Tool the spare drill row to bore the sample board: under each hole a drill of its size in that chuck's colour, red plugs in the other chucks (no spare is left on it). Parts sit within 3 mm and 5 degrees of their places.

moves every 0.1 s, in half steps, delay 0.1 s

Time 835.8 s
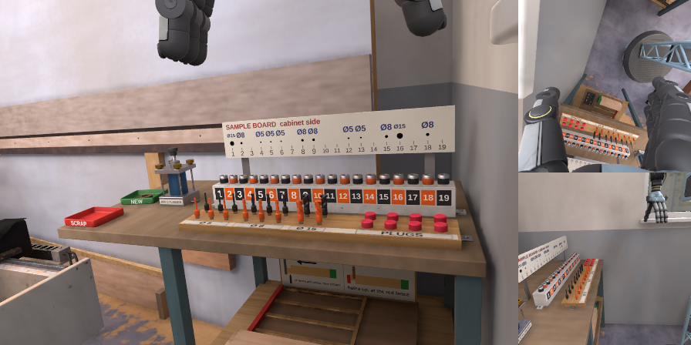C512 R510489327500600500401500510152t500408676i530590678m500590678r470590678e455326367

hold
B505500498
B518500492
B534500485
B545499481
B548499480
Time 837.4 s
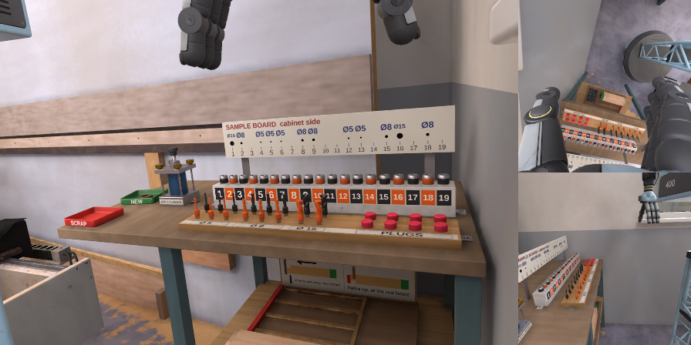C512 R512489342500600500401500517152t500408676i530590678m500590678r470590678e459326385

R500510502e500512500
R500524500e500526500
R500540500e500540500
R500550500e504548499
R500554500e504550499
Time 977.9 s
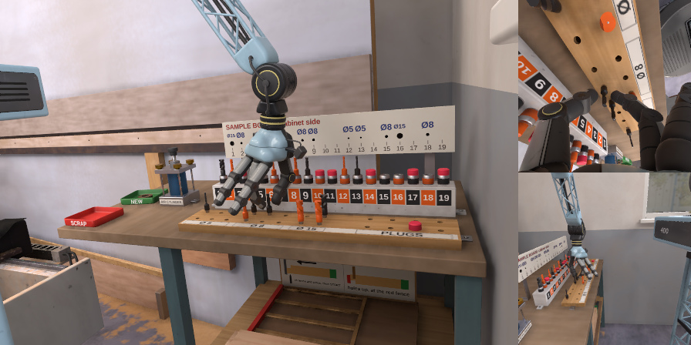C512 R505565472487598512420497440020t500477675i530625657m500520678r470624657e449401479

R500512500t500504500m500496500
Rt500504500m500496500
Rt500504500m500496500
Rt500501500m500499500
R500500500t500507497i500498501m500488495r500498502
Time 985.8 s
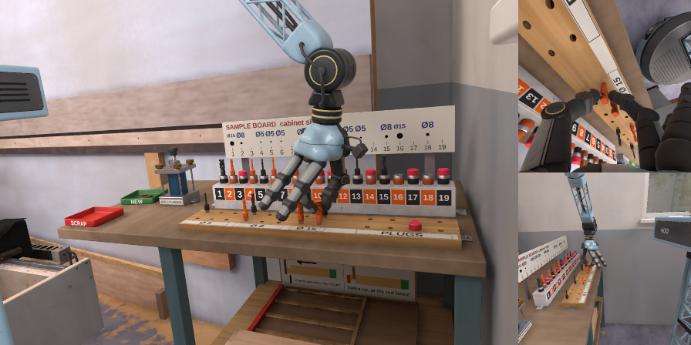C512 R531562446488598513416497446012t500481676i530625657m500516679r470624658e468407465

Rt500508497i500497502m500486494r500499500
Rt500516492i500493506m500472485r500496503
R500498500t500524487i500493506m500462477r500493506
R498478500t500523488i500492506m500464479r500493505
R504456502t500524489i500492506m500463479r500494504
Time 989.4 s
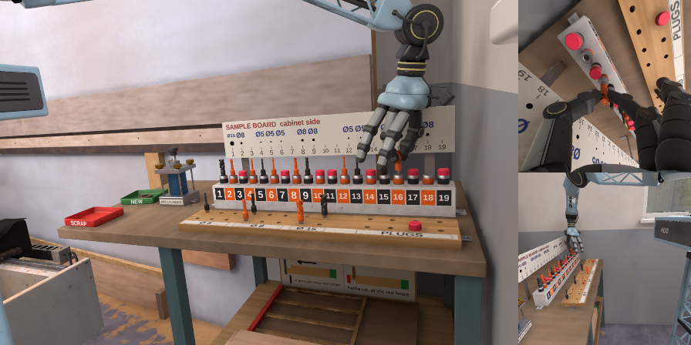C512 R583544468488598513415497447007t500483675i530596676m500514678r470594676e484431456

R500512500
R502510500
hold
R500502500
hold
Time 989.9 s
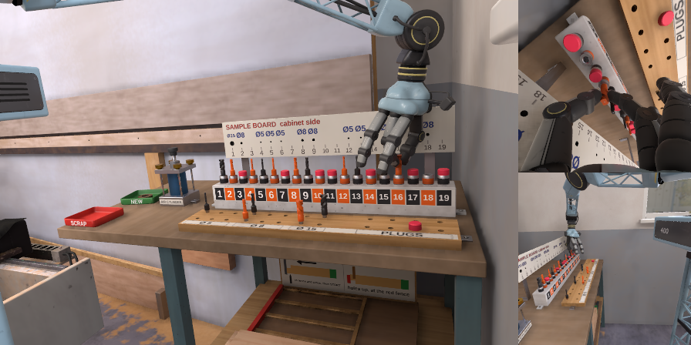C512 R583546468488598513415497447007t500483675i530596676m500514678r470594676e485433456

hold
R500502500t500520491i500499501m500467482
R500504500t500509497i500499500m500485494
Rt500499500i500500499m500500501
Ri500501500m500501500
Rt500499500i500501500
Rm500500499
R500498500t500498499m500501499
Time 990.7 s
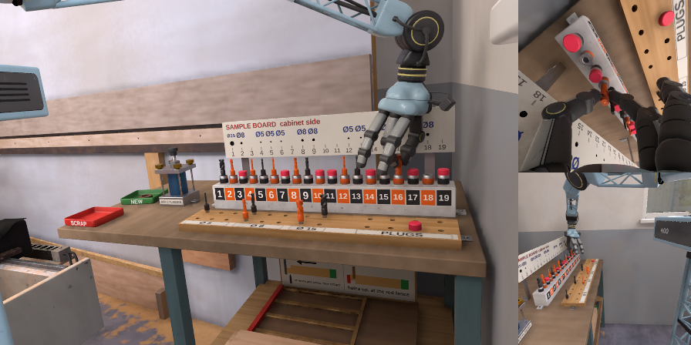C512 R583546468488598513416497447012t500481675i530597676m500516679r470594676e485433456

R500492500t500494500i500507497m500507500r500507497
R500478500t500489500i500517490m500510500r500518490
R494464499t500492501i500520487m500508500r500520489
R472446500498498500500t500497501i500518487m500503500r500518488
R446440499i500513490r500513490
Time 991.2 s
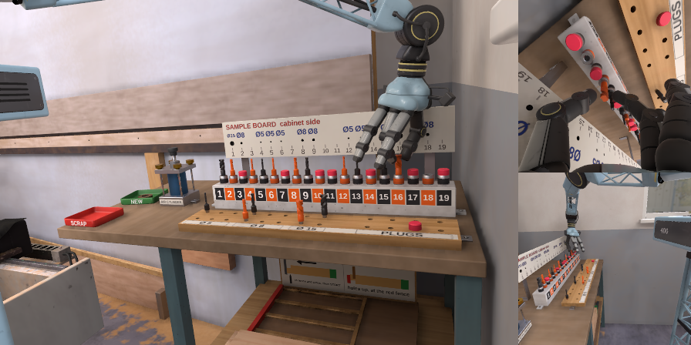C512 R583542468488598513415497447029t500473676i530610668m500525678r470610668e484430456

R415450501496498498500t500501500i500508494r500505495
R395472499494498497500i500505496r500503497
R385490499494498497500r500503497e416426556
R385500499494498499500
R383510499494498499500r500506495
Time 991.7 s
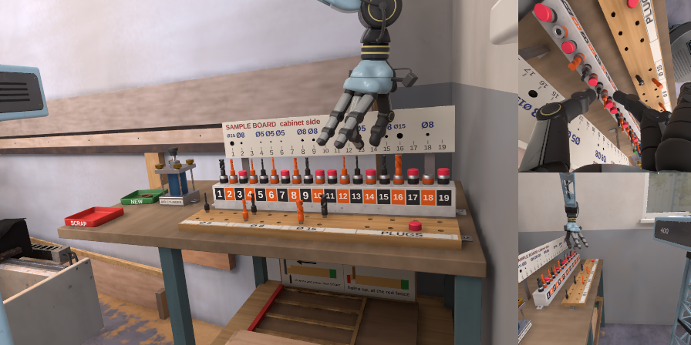C512 R562533467491599511416498445029t500473676i530624657m500525678r470615665e467409467

R385514499492498499500
R385520499492498497500
R385522499492498497500r500505496
R387524498492498497500r500505496e429470533
R389526498492498499500r500505496
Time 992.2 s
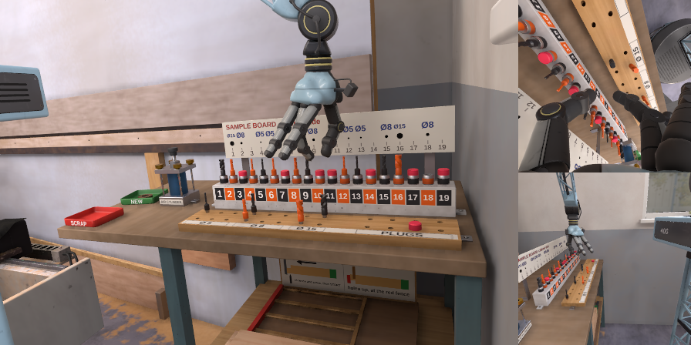C512 R533537467494600506417498444029t500473676i530625657m500525678r470618663e448395476

R389532500494498499500r500505496
R391534500494498499500
R391536498494498497500
R397538499494498497500
R413538499
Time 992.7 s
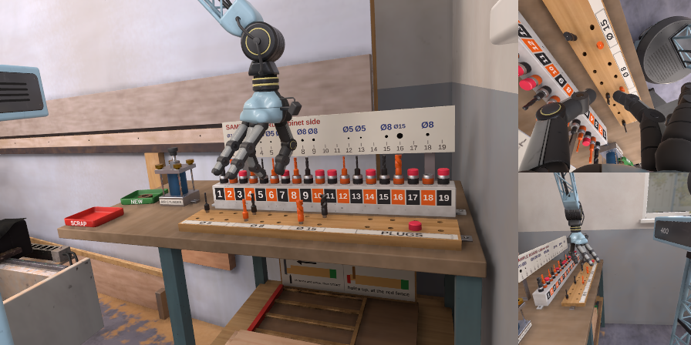C512 R504545466497600501418498443029t500473676i530625657m500525678r470624657e432389481

R436536498496500499500
R464532497
R486524500
R498514500
R500506500
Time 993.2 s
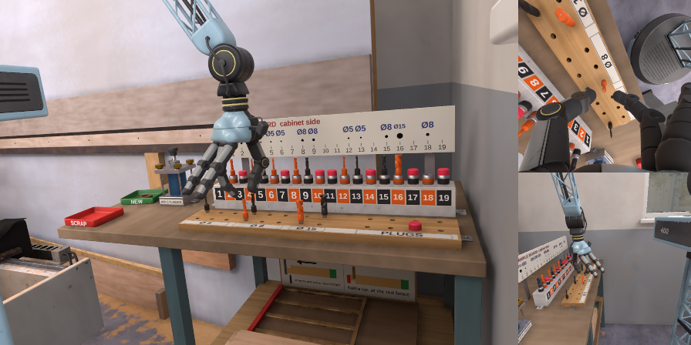C512 R490554466498600498418497443029t500473676i530625657m500525678r470625657e428389484

hold
hold
hold
R500516500t500502500m500498500e505516509
R500536500t500505500m500495500
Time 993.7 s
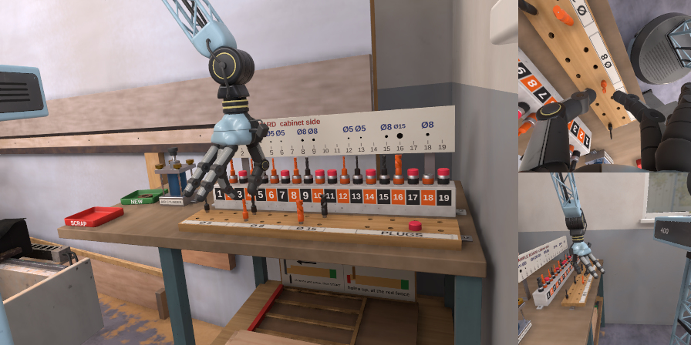C512 R490555466497600498418497443029t500473676i530625657m500525678r470625657e428390484

R500554500t500505500m500495500
R500556500t500505500m500495500
R498544498t500505500m500495500
R498526500t500505500m500495500
R500512498t500505500m500495500
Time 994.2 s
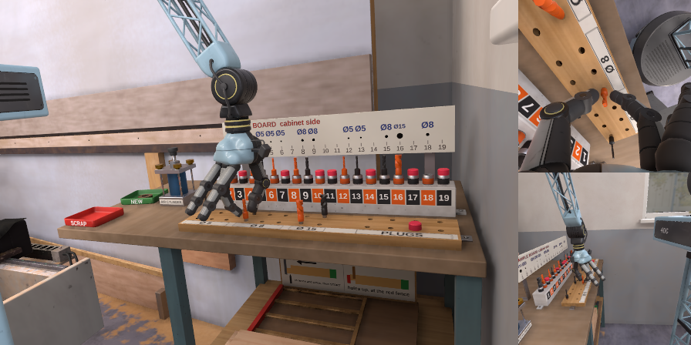C512 R490566466497600498418497443016t500479676i530625657m500519678r470625657e434398487

R500504500t500505500m500495500
Rt500504498i500499501m500492497r500499501
Rt500513494i500494505m500478490r500495504
Rt500522489i500493506m500466481r500493506
R500496500t500524488i500492506m500464479r500493506
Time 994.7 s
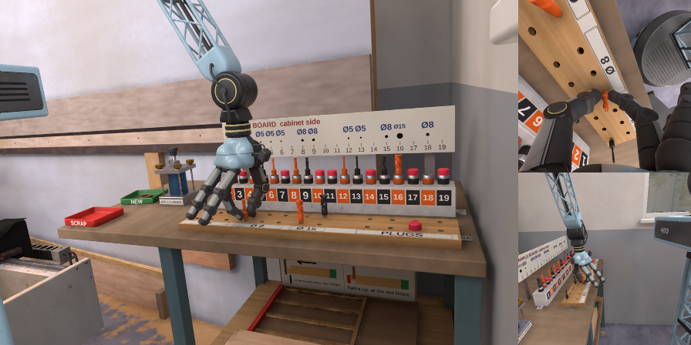C512 R490568466497600498418497443009t500483676i530623658m500515678r470623658e435399487

R500476500t500524488i500492506m500463479r500492506
R506456499i500492506r500492506
R533448496t500523489i500492505r500492506
R566452492i500492505r500492505
R592460490i500492505r500492505
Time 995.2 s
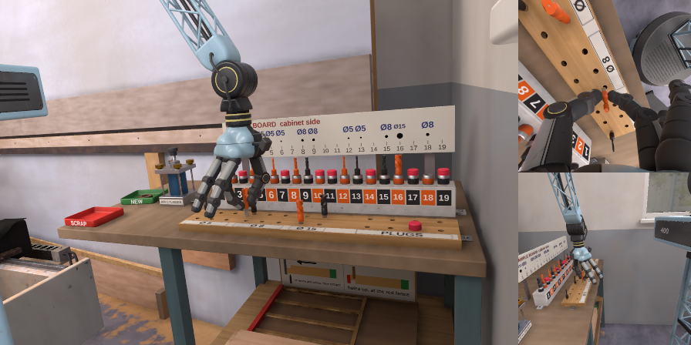C512 R492561466498600498418497443007t500484675i530611668m500514678r470612667e433395485

R604464489i500492505
R608466488i500492505r500494503
R610468490
R610472490e546530488
R610474490i500499500r500496502e548534486
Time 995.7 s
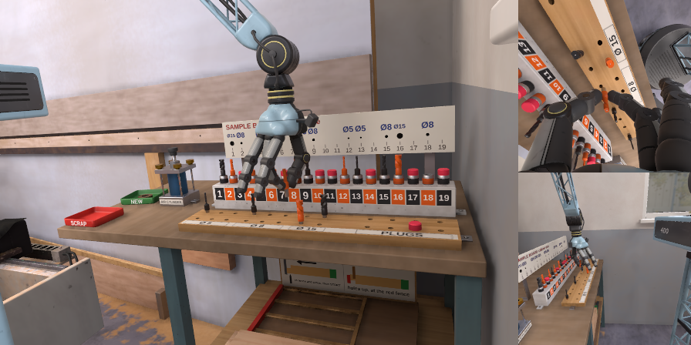C512 R518551463497600498418496443007t500484675i530599675m500514678r470601674e442398482

R610476490
R610476490r500496502
R612476490i500498501
R612478492
R612482492
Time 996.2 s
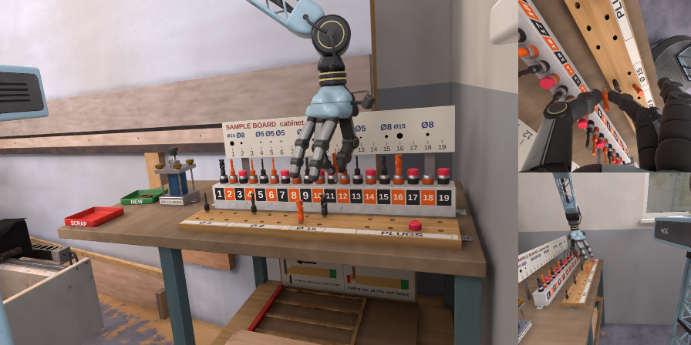C512 R547544460497600498418496443007t500484675i530598675m500514678r470596676e456408477

R612482492
R612484494
R611486496
R607492498
R603496501
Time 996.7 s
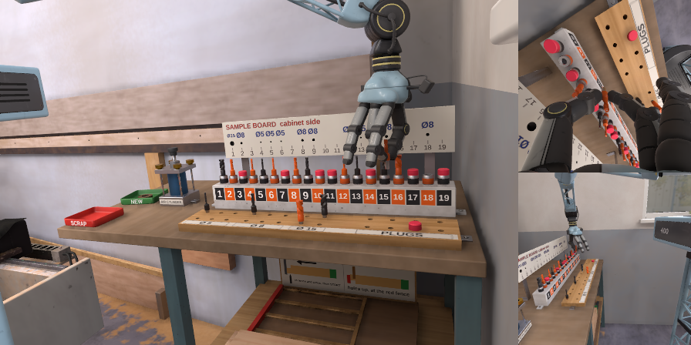C512 R576540459497600498418496443007t500484675i530596676m500514678r470596676e473422466

R588506505
R573516511
R547522512
R521522509
R503514504
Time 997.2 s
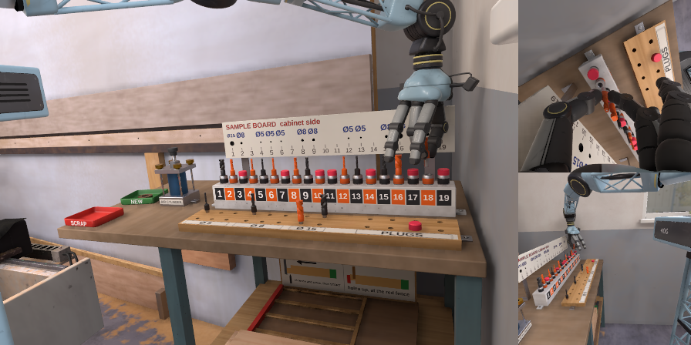C512 R597542460496600497418495443007t500484675i530596676m500514678r470596676e488441452

R500508502
hold
hold
hold
hold
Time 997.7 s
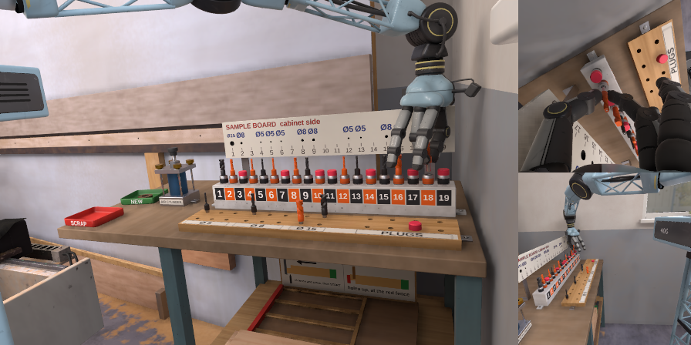C512 R598544461497600498418497443007t500484675i530596676m500514678r470596676e489442452

hold
R498502500
R498506502
R498508502
R500510502
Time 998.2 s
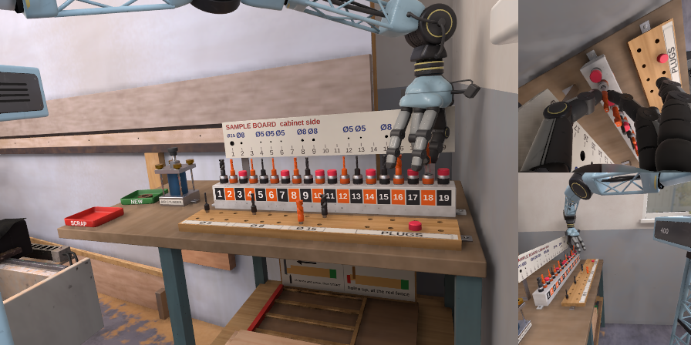C512 R597545461497600498418497443007t500484675i530596676m500514678r470596676e489442452

R500510500
R500510500
R500510500498500502500
R500510502
R500512502498500504500
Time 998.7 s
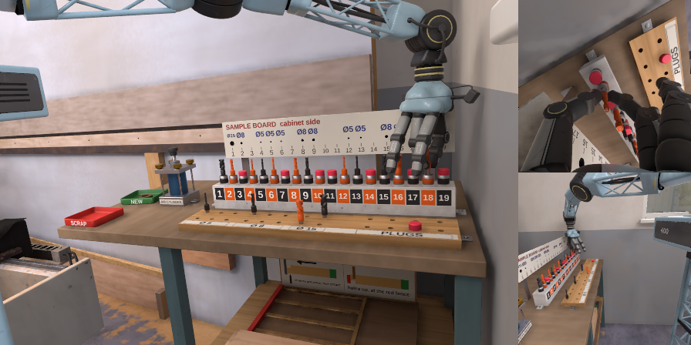C512 R597548461497600497418496443007t500484675i530596676m500514678r470596676e489446451

R500512502
R500512500
R500510500500500502500
hold
hold
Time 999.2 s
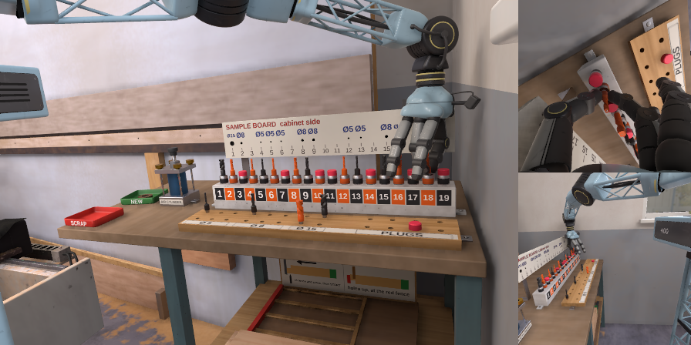C512 R597551461495600496418493443007t500484675i530596676m500514678r470596676e491449449

hold
hold
R500500500t500515494i500499500m500475488r500499500
R500502500t500504499i500499500m500494498r500499500
Rt500499500i500501500m500500501r500501500
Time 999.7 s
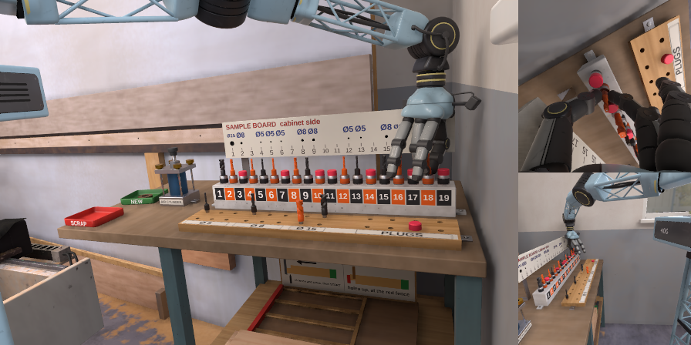C512 R598551461494600496418493443008t500484675i530595676m500514678r470595676e491450449

Ri500501500m500501500r500501500
R500498500t500499499
R500492500m500500499
R500480500t500497500m500503499
R498464498t500492500i500512493m500508499r500512494e491478511
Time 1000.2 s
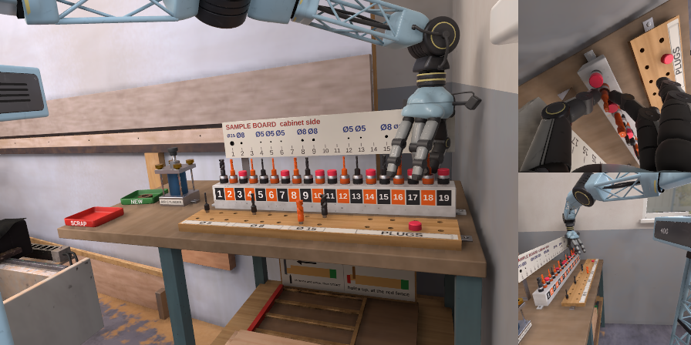C512 R598550461494600496418493443013t500481675i530596676m500517678r470596676e491450449

R491444493t500491501i500520488m500509500r500517490
R484426484t500494500i500520487m500506500r500515491
R470418466t500497500i500515489r500511492
R456424448t500499500i500510492r500511492
R444440436i500507494r500509492
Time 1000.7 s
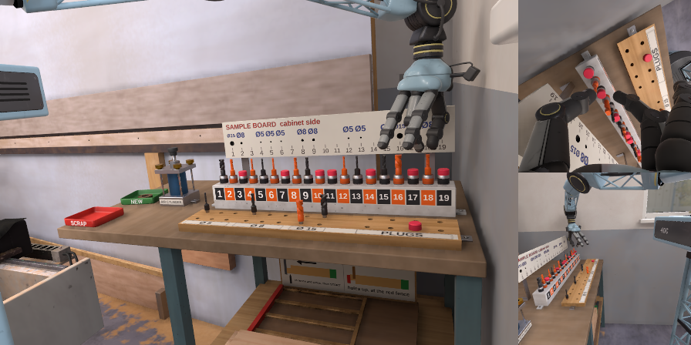C512 R593534456495600497418494443029t500473675i530619662m500525678r470615665e487436454

R437456429r500508493
R431472423
R430482420i500501499e462434513
R430490420e466444510
R433494425e473454505
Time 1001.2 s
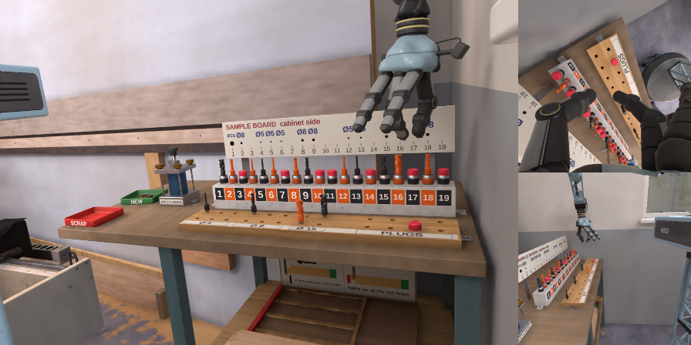C512 R577525437495600497418495443029t500473675i530624657m500525678r470624657e476412459

R442498434i500501500e480460497
R455500446
R470502466
R482502480
R493500491
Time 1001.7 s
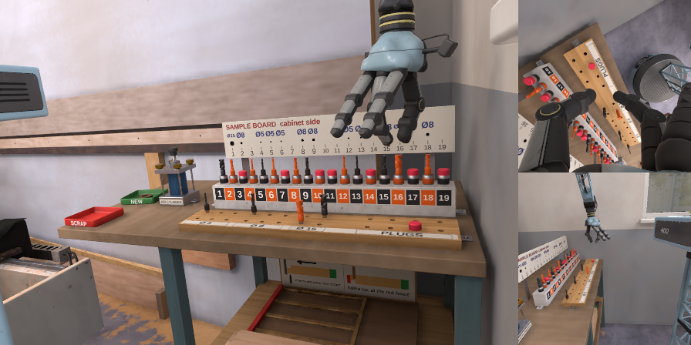C512 R565525424495600497418494443029t500473675i530625657m500525678r470624657e471402458

hold
hold
hold
hold
hold
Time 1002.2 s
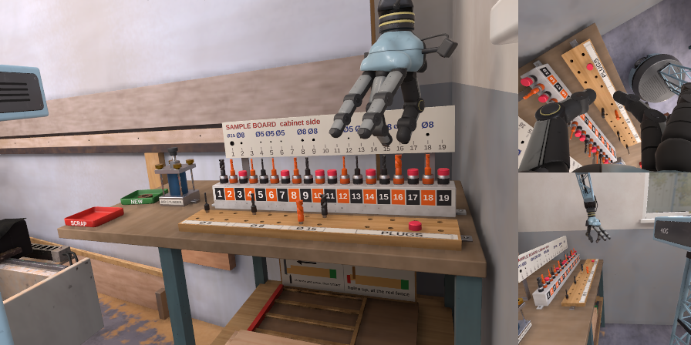C512 R564525423495600496418493443029t500473675i530625657m500525678r470624657e471402458

hold
hold
hold
hold
hold
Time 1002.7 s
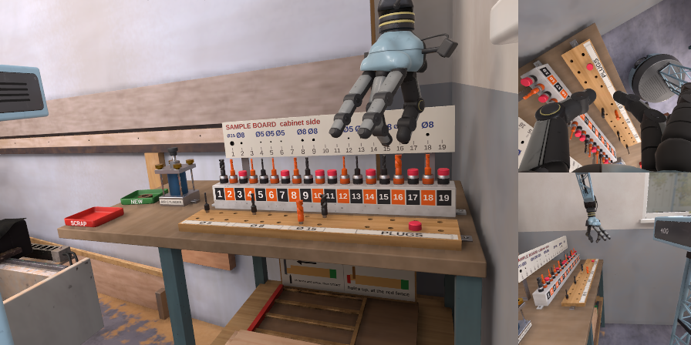C512 R564525423494600496418493443029t500473675i530625657m500525678r470624657e471402458

done
